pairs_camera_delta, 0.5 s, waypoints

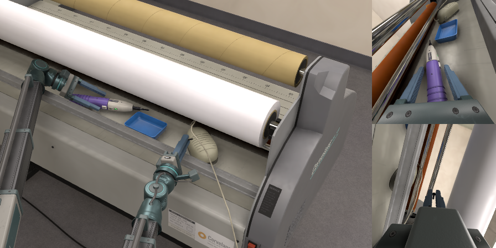R -1 50 1497, 33 -59 73, -17 -80 -57, 8. L -314 -84 1818, 86 42 27, -26 83 -49, 54. Camera 1145, 3 -77 -64

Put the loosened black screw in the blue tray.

R: position x=-82 y=-70 z=+81 rotation rx=+1.0 ry=-22.0 rz=-20.6 grip=-8 | L: position x=+29 y=-13 z=-28 rotation rx=+15.7 ry=+14.5 rz=-0.3
